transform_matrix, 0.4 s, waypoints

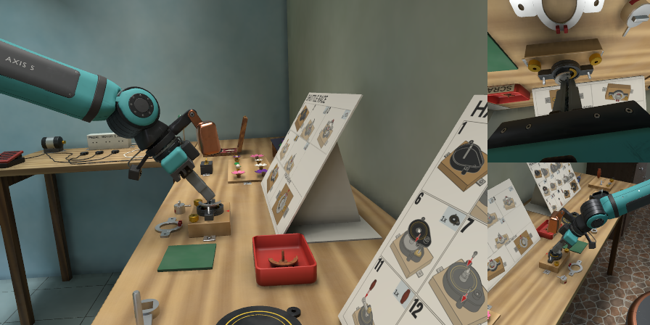R 531 406 71, 54 26 -80, -43 90 0, 3. Camera 776 -276 284, -23 95 -20, 97 22 -5
matrix: -0.722 -0.431 0.541 0.531 -0.346 0.903 0.256 0.406 -0.599 -0.003 -0.801 0.071; gripper: 0.003

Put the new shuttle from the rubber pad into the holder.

matrix: -0.722 -0.431 0.541 0.531 -0.347 0.902 0.256 0.405 -0.599 -0.003 -0.801 0.061; gripper: 0.000
